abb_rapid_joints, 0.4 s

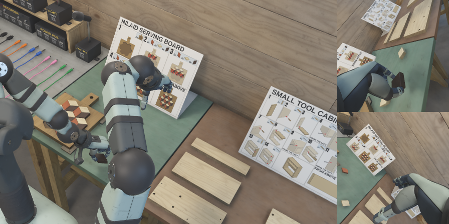R joints 161 4 52 74 66 -42 -23, 503 -63 415, 0 0 -100, 100 0 0, 81, tips 13 -10 103, 18 89 104, 3 90 105, -11 90 102. L joints 140 20 30 132 18 20 -27, 432 88 66, 1 -1 -100, -87 50 -1, 14, tips 13 -20 104, 12 -58 105, 5 -36 55, -9 -34 50. Torso joints 687. Base. Camera -133 -423 1145, 61 29 -73, 53 -84 10
T_ROB_R: MoveAbsJ [161.0,4.0,52.2,73.6,66.2,-42.0,-23.1], vmax, fine, tool0;
T_ROB_R: g_MoveTo 80.6;
T_ROB_R: Set_thumb [12.5,-10.4,103.3];
T_ROB_R: Set_index [17.8,89.0,104.3];
T_ROB_R: Set_middle [3.3,89.6,105.3];
T_ROB_R: Set_ring [-10.5,89.9,102.2];
T_ROB_L: MoveAbsJ [140.0,20.2,30.3,132.4,18.1,19.6,-27.0], vmax, fine, tool0;
T_ROB_L: g_MoveTo 14.5;
T_ROB_L: Set_thumb [12.8,-20.3,104.4];
T_ROB_L: Set_index [12.1,-58.4,105.3];
T_ROB_L: Set_middle [5.2,-36.4,55.4];
T_ROB_L: Set_ring [-8.7,-33.9,49.9];
Set_torso [687.1];
Set_base [0.0,0.0,0.0];

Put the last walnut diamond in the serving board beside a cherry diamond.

T_ROB_R: MoveAbsJ [161.0,4.1,52.2,73.6,66.2,-41.9,-23.1], vmax, fine, tool0;
T_ROB_L: MoveAbsJ [144.1,27.0,23.2,135.2,24.1,22.6,-18.4], vmax, fine, tool0;
T_ROB_L: g_MoveTo 0.3;
T_ROB_L: Set_thumb [12.8,-31.8,101.4];
T_ROB_L: Set_index [14.1,-46.9,102.3];
T_ROB_L: Set_middle [5.2,-36.9,53.4];
T_ROB_L: Set_ring [-8.8,-35.5,46.8];
Set_base [-0.1,0.0,0.0];
